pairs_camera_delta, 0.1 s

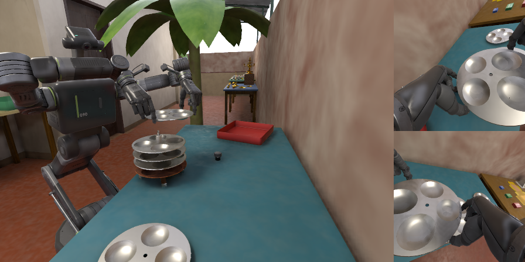R -185 -50 801, 18 89 41, 63 22 -75, 49, tips 12 3 124, 14 90 125, 6 44 73, -10 40 65, -21 39 59. L -42 -89 912, -13 98 16, -64 -21 74, 54, tips 11 -1 124, 13 -97 125, 6 -44 72, -10 -41 65, -22 -39 58. Base. Camera 407, -3 -95 -30

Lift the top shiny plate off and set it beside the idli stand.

R: position x=+16 y=-13 z=+55 rotation rx=+0.2 ry=+1.0 rz=-0.1 grip=-2 thumb thumb_x=+4 thumb_y=+2 thumb_z=+0 index index_x=+1 index_y=-1 index_z=+0 middle middle_x=+0 middle_y=+0 middle_z=+0 ring ring_x=+0 ring_y=+0 ring_z=+0 little little_x=+0 little_y=+0 little_z=-1 | L: position x=+15 y=-11 z=+50 rotation rx=+0.1 ry=+1.3 rz=+0.5 grip=-2 thumb thumb_x=+3 thumb_y=-1 thumb_z=+0 index index_x=+2 index_y=+1 index_z=+0 middle middle_x=+0 middle_y=+0 middle_z=+0 ring ring_x=+0 ring_y=+0 ring_z=+0 little little_x=+0 little_y=+1 little_z=+0 | base forward=+0 left=+0 turn_left=+0.0
